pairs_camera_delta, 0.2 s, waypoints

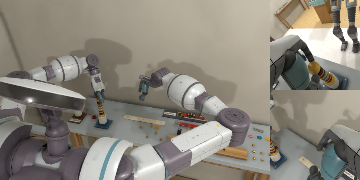R 30 32 1435, -37 77 52, -4 -57 82, 29, tips 24 24 133, 25 93 135, 9 54 93. L -228 66 1541, 4 82 56, -51 -47 72, 23, tips 24 -28 134, 26 -86 135, 9 -56 78. Camera 1934, -7 -82 -57

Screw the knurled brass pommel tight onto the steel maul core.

R: position x=-1 y=+0 z=-1 grip=-1 thumb thumb_x=+0 thumb_y=+0 thumb_z=+0 middle middle_x=+0 middle_y=+0 middle_z=+0 | L: position x=-2 y=-1 z=+0 rotation rx=-1.6 ry=-21.0 rz=-15.3 grip=+1 thumb thumb_x=+0 thumb_y=+0 thumb_z=+0 index index_x=-1 index_y=-1 index_z=-1 middle middle_x=+0 middle_y=+1 middle_z=+2
